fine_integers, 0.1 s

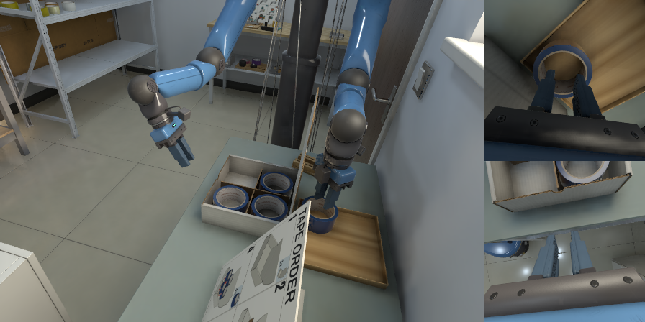R 656 -234 103, 0 50 -87, 100 0 0, 22. L 670 167 85, 0 0 -100, 76 65 0, 30. Base. Camera 1283 68 607, -79 -17 -59, -26 96 7
65555,-23351,10336,-19272,-19298,-5170,2193,67032,16667,8520,13160,28500,29,2951,0,0,0

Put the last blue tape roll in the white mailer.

65563,-23348,10327,-19280,-19296,-5142,2193,67125,16586,7378,13147,28508,16,2951,4,22,1
